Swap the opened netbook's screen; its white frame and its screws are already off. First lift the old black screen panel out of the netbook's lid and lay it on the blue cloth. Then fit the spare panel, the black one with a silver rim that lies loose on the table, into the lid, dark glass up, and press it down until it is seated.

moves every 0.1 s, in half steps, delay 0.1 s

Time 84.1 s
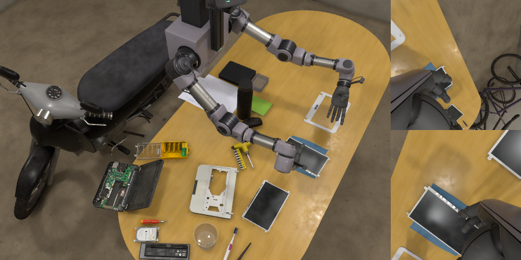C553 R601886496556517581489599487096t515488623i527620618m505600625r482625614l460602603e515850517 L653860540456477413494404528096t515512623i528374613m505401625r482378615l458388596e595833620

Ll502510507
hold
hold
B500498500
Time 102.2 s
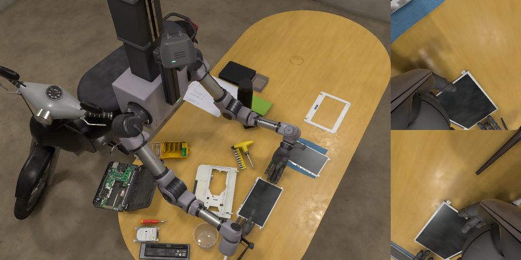C553 R540902424554495584500600506096t515488623i528622617m505600625r482624614l460602603e454860438 L572901477447496415503400504096t515512623i527389622m505373620r483388620l460399604e522866553

R496508505516502490500r499508494 L493512501482498509500m500488493
R494508504516500490500r499508495 L493512501482498509500m500488493
R495506506513500491500i501507495r499506497 L492510498482500509500m500487492
R495504506511500492500r500503499 L492506498485500508500
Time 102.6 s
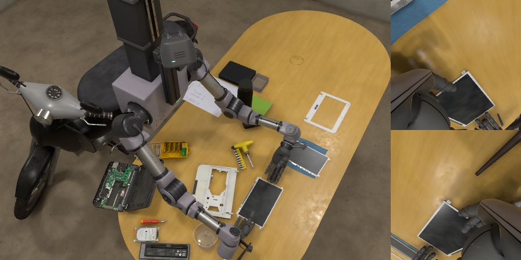C553 R539901423553487584504599513096t515488623i528623616m505600625r482625613l460602603e454858435 L573901478448488416507401510096t515512623i527389622m505372620r483388620l460399604e524865555

R497502507510500494500i501507495r500500501 L490502497486500506500m500487492
R497498507509500495500r500499502 L488502497
R498494508i501507495r500497503 L489500495m500492494
R498494508r501493505 L489498495m500496496
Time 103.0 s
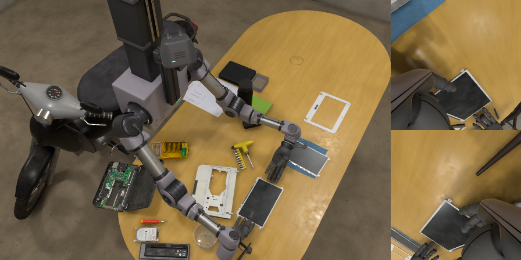C553 R539900423553483583506598516096t515488623i528628613m505600625r482629612l460602603e454858435 L573899479448483416509401514096t515512623i527389622m505367618r483388620l460399604e525864556

R498494508i500503497r501489506 L491496496m500500499
R499494506i500502498r501489506 L493498497m500507503
R501494507i500501499 Lm500514507
Lm500515508
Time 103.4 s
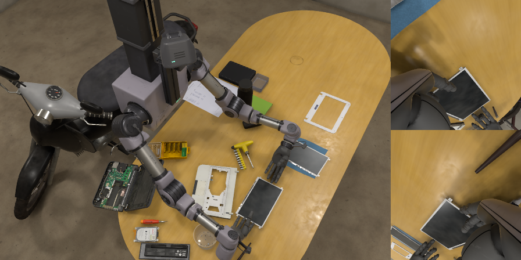C553 R538899423553483583506598516096t515488623i528627613m505600625r482626614l460602603e453859435 L573899479448483416509402515096t515512623i527389622m505367616r483388620l460399604e524865556

R505498507r501493503 L494498495
Rr501494503 Lm500511506
R505498507504502495500r501494503
Rr501491504
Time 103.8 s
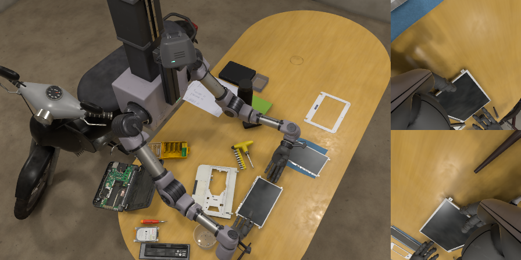C553 R538899423553483583506599516096t515488623i528627613m505600625r482627613l460602603e453859435 L573899479448483416508401515096t515512623i527389622m505373620r483388620l460399604e524865556

Rr501489505
Rr501487506
R507496508r501486508
Rr501488507
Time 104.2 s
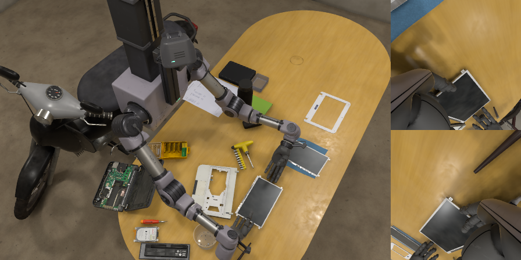C553 R538899423553483583506599516096t515488623i528627613m505600625r482625613l460602603e453859435 L573899479448483416508401515096t515512623i527389622m505373620r483388620l460399604e524865556

Rr501491506
Rr501492505
Ri500502498r501494504
R507494508r501494504 L493494492
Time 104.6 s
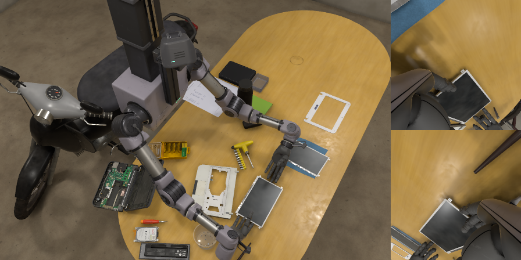C553 R538899423552484584506599516096t515488623i528627613m505600625r482624615l460602603e453859435 L573899479448483416508401515096t515512623i527389622m505373620r483388620l460399604e524865556

R507486508r501493503e501490503 L493486492e499488497
R506476510r501494502e501478503 L493476492e499476497
R507466508r500496501e501468503 L495466491e499466497
R507460508r501494502e498466504 L495460491e499462497
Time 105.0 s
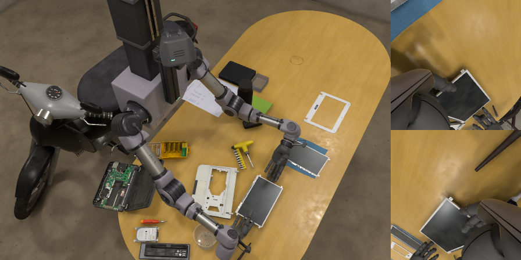C553 R538895423552483583506599516096t515488623i528626614m505600625r482627612l460602603e453854435 L573894479448483416508401515096t515512623i527389622m505373620r483388620l460399604e524861556

R505450507r501490505e496464503 L495450493e498460499
R505446509r501486508e494464504 L495446493e497460501
R505448507e496464503 L495450493e497460501
R505452507e499462502 L493452492e498460499
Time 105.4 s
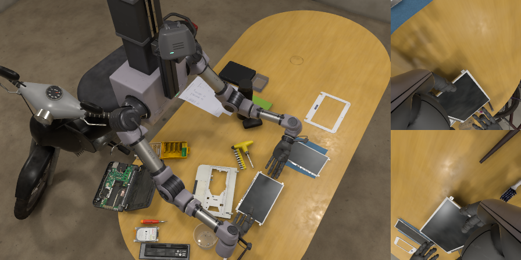C553 R538886423553483583506599516096t515488623i528626614m505600625r482626613l460602603e452846435 L573885479448483416508401515096t515512623i527389622m505373620r483388620l460399604e524852557

R507454508r501489507e499460502 L493454492e498460499
R507456508e499460502 L494456490e499460497
R506458510r501491506e501460503 L494458490e499458497
R506456510r501492504e498460504 L494456490e499458497
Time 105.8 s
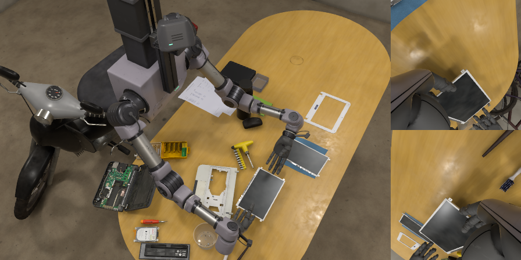C553 R538877423552484584506599516096t515488623i528626614m505600625r482624615l460602603e452837435 L573876479448483416508401514096t515512623i527389622m505373620r483388620l460399604e524843557

R507454508r501493503e498460504 L493454492e498458499
R507454508r500497500e501460503 L493454492e499458497
R507454508r500499499e499460502 L494456490e499460497
R507456508r500498500e499460502 L494456490e499458497
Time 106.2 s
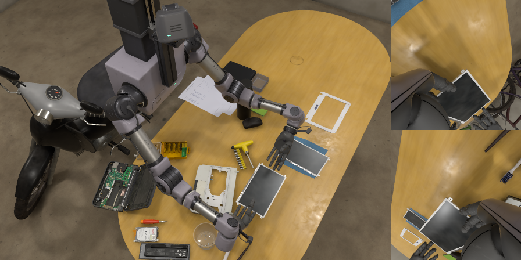C553 R538866423552483583506599516096t515488623i528626614m505600625r482628612l460602603e452828435 L573866479448483416509401515096t515512623i527389622m505374620r483388620l460399604e524834557

R505456507r501492504e499460502 L495456493e498460499
R505458507r501486508e499460502 L495458493e498458499
R505456507e499460502 L495458493e499460497
R505456507e499460502 L495456493e499460497
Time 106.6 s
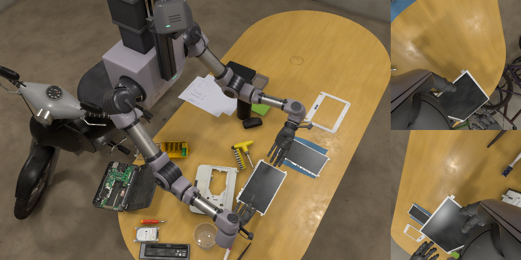C553 R538858423553483583506599516096t515488623i528626614m505600625r482627612l460602603e452819435 L573857479448483416509401515096t515512623i527389622m505374620r483388620l460399604e524825557

R507454508e501458503 L495454493e498458499
R507456508e501460503 L493456492e499458497
R507454508e499460502 L493456492e499458497
R507454508e499462502 L494456490e499460497
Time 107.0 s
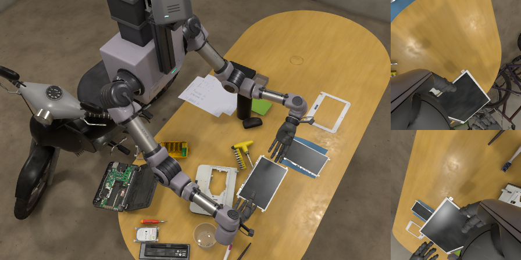C553 R538850423552483583506599516096t515488623i528626614m505600625r482625613l460602603e453810435 L573849479448483416508401515096t515512623i527389622m505374620r483388620l460399604e524816557

R507456508e499462502 L494456490e499460497
R507456508e499460502 L494456490e499460497
R507460508e501460503 L493460492e499458497
R507468508e504456502 L493468492e501458494
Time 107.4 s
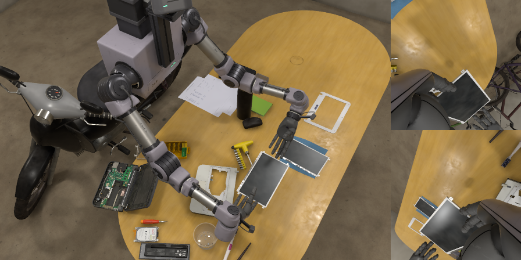C553 R538840423553484583506599516096t515488623i528626614m505600625r482625613l460602603e453801435 L573840479448483416508401515096t515512623i527389622m505374620r483388620l460399604e524807557

R506478510e504470502 L493478492e500470496
L494490490
R505496509 L493496492
hold
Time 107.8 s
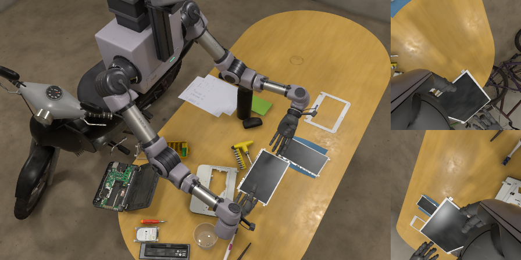C553 R538838423552484584506599516096t515488623i528626614m505600625r482625613l460602603e453797435 L572837479448483416508401515096t515512623i527389622m505374620r483388620l460399604e524803556

R507494508
hold
hold
B498497502
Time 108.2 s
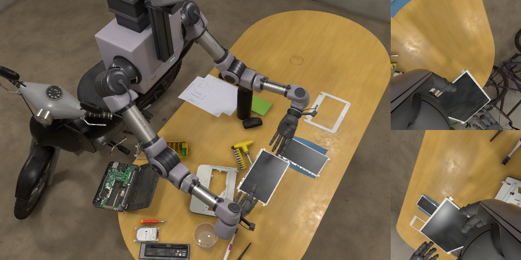C553 R538838423552484584506599516096t515488623i528626614m505600625r482625613l460602603e453797435 L573837479448483416508401515096t515512623i527389622m505374620r483388620l460399604e524803556

B493491506
B486483511
B480475516
B474468521
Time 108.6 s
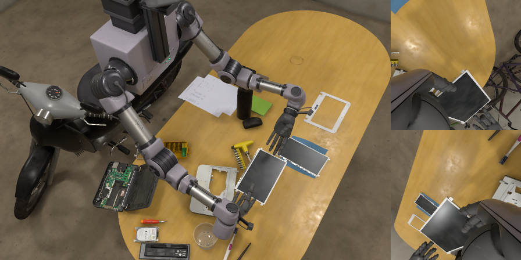C553 R533838423550483585505599516096t515488623i528626614m505600625r482625613l460602603e448797433 L566837481450483415508401515096t515512623i527389622m505374620r483388620l460399604e515803556

B470462525
B466457528
B463452531
B460448534
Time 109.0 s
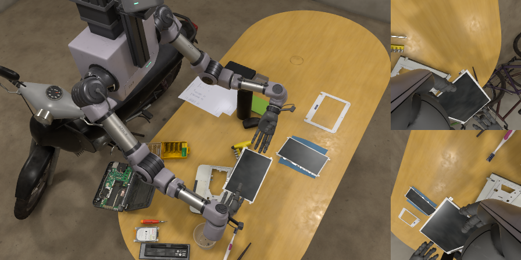C553 R520837424543483589504599516096t515488623i528626614m505600625r482625613l460602603e434797427 L548837485458483411506401515096t515512623i527389622m505374620r483388620l460399604e491803555

B459447535
B459446536
B459445536
B460447534
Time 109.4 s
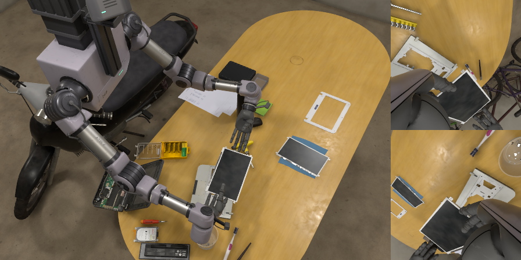C553 R503838424533483593502599517096t515488623i528626613m505600625r482625613l460602603e418797417 L524837487468483407505401516096t515512623i527389622m505374620r483388620l460399604e460803551

B461450532
B464454530
B468459527
B472464524
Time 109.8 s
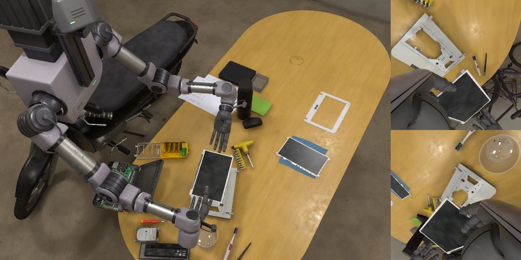C553 R488838422524483596501599517096t515488623i528626613m505600625r482625613l460602603e404797407 L504837486476483404503401517096t515512623i527389622m505374620r483388620l460399604e434803545

B477471520
L498496490 B483478514
B488485509
B495494504
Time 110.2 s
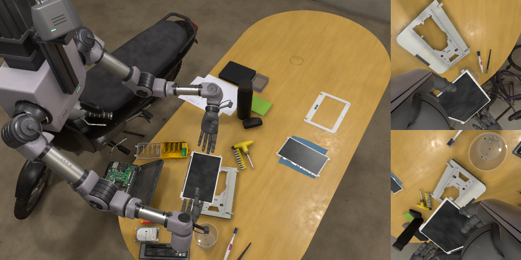C553 R480838420520484597500599517096t515488623i528626613m505600625r482625613l460602603e397797402 L493837485481483403503401517096t515512623i527389622m505374620r483388620l460399604e421803540

hold
hold
hold
hold
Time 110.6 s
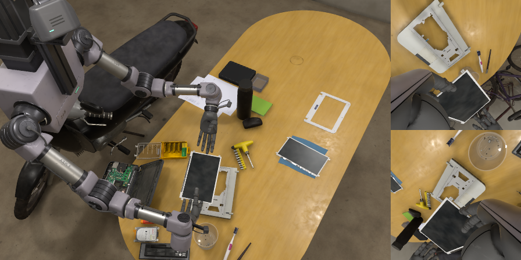C553 R481838420520484597500599517096t515488623i528626613m505600625r482625613l460602603e397797402 L494837486481483403503401517096t515512623i527389622m505374620r483388620l460399604e421803541

hold
hold
hold
R491498514506502496500 L484498492493500501500
R477498516 L470500497492500498500
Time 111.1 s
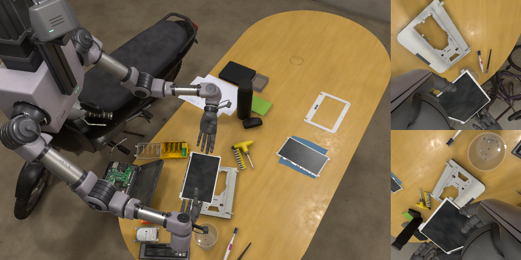C553 R480837420520484597501599517096t515488623i528626613m505600625r482625613l460602603e396798402 L493837486481483403502401517096t515512623i527389622m505374620r483388620l460399604e420804541

R462500519505502494500 L458502500490500497500
R456500521505502489500 L451502501491500496500
R448500524504502487500 L443502504490500493500
R439500526504502487500 L435502506489500490500
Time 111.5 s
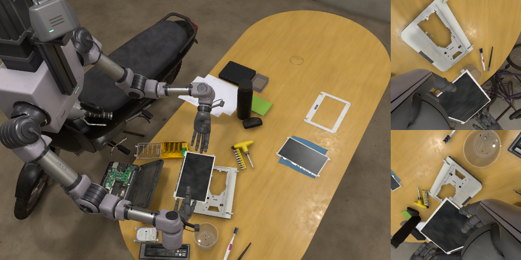C553 R471838423519485597506599515096t515488623i528627613m505600625r482625613l460602603e383807403 L483838488480483404497402518096t515512623i527389622m505373620r483388620l460399604e409810546

R433500528504502487500 L428502507489500490500
R432500527504502487500 L426504506489502490500
R432500527504502487500 L426504506489502490500
R429498528506500487500 L426502506489502490500
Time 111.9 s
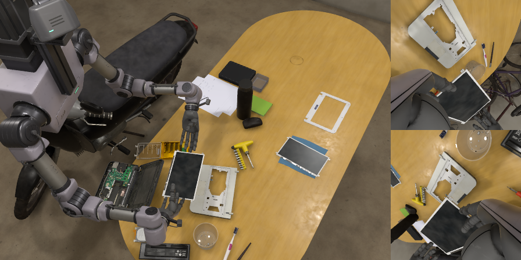C553 R454839427518486597515598511096t515488623i528627613m505600625r482625613l460602603e364815404 L467839492478483404488403520096t515512623i527389622m505373620r483388620l460399604e393815554

R429500528507500486500 L425502508488502492500
R431500529505502485500 L425504508487502489500
R429502528505502485500 L425506508487500489500
R429504528505500485500 L425506508489500490500
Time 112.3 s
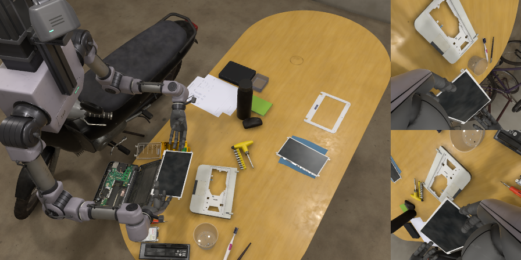C553 R440840430517487598522597509096t515488623i528627613m505600625r482625613l460602603e346817404 L453841495476482405480405523096t515512623i527389622m505372620r483388620l460399604e377816562

R432508525505500485500 L426510506487502489500
R434512526505500485500 L429514506488502488500
R434518526504500482500 L431518505488502488500
R435520524505500480500 L431522505489502486500
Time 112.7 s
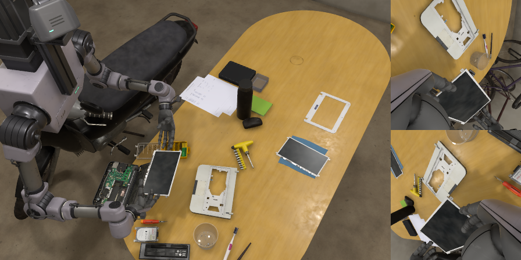C553 R426843434515488598532594507096t515488623i528627613m505600625r482625613l460602603e329816404 L439845498474482405470408525096t515512623i527389622m505372620r483388620l460399604e363814569

R435522524505500480500 L431524505489502486500
R435524524505500480500 L429526504489502486500
R435526524505500480500 L429526504489502486500
R435524524506500483500 L429526504489502486500
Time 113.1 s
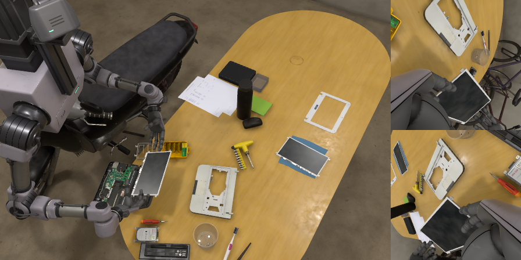C553 R411849437513489598544590505096t515488623i528627613m505600625r482625613l460602603e314812405 L425851501472484405459413527096t515512623i527389622m505372619r483388620l460399604e351810574

R435526524506500483500 L429526504489504486500
R438526523505498480500 L432528503489504486500
R442530523505498480500 L437530503489504486500
R445536522505498480500 L439536502489504486500
